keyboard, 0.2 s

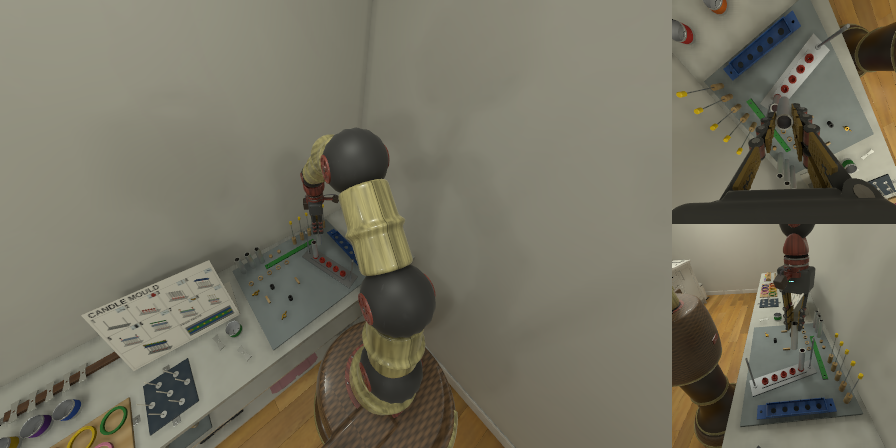R -78 752 627, 0 100 0, 9 0 -100, 25. Base. Camera 1054, 0 76 65, 100 0 0

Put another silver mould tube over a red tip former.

> d5 f44 x6
